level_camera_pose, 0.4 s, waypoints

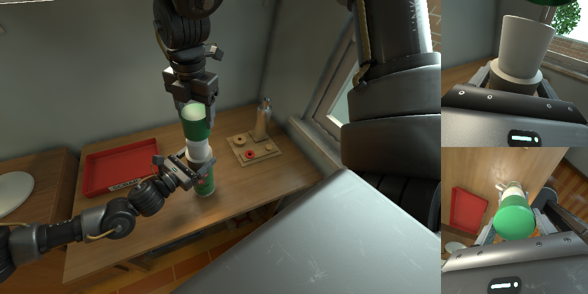R -63 297 350, 0 100 0, 89 0 -46, 73. L -58 452 360, 68 -1 74, 74 0 -68, 83. Base. Camera 660, 0 76 65, 100 0 0
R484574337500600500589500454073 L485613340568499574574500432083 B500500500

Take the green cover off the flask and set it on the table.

R493572342500600500589500454063 L485615340568500574574500432073
